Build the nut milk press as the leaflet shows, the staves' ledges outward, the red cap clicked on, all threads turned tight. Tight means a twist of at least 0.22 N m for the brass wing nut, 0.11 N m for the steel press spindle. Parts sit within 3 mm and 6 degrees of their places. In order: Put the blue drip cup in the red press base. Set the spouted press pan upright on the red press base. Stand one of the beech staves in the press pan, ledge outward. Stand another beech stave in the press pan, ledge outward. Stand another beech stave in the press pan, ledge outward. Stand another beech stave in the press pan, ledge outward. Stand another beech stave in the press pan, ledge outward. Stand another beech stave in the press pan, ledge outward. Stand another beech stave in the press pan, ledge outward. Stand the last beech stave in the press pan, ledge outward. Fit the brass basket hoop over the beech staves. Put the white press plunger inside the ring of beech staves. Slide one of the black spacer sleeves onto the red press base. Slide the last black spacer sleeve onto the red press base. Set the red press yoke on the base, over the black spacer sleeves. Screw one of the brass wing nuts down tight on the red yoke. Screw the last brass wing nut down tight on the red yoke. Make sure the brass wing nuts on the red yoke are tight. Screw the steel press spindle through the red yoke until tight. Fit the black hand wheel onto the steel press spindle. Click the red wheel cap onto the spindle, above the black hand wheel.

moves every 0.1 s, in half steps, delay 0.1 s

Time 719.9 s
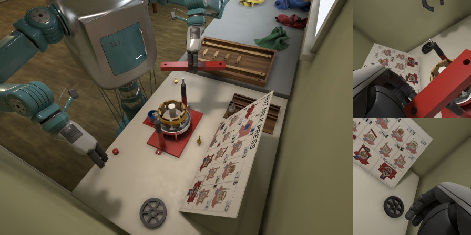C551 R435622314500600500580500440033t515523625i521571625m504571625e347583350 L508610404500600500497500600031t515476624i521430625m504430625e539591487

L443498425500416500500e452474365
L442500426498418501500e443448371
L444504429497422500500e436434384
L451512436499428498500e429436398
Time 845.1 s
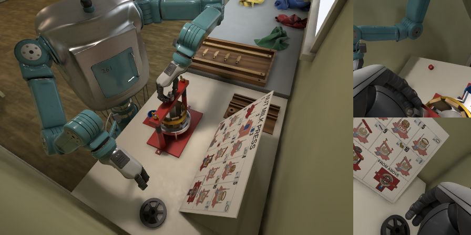C551 R463638304500600500580500440033t515523625i521571625m504571625e389634336 L486623376500600501576500565026t518480624i522440625m505437625e532580455

Lt498504500i499486500
Lt499499500i499495500
Lt499495500
hold
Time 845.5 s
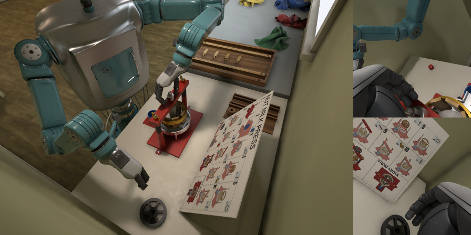C551 R463638304500600500580500440033t515523625i521571625m504571625e389634336 L486623376500600501576499565043t516484624i521425625m504426625e532580455

hold
hold
R503510493500502500500t500495500i500505500m500505500 L503492498
R505522486500504500500t500489500i500510500m500510500 L506480495499500498500
R512540476500510500500t500485500i500515500m500515500 L506464498
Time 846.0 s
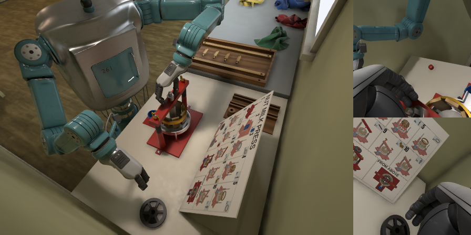C551 R463639303500600500580500440035t515522625i521572625m504572625e389634336 L486623376500600501576499565039t515480624i521426625m504426625e532580455

R517558465500514500500t500482500i500517500m500517500 L508452504
R523574454500518500500t500482500i500518500m500518500 L521448519500496500500
R526584447500520500500t500482499i500516500m500518500 L537450535500492500500
R526580451499518498500t500485498i500511499m500515499 L556464553500488500500e510484565
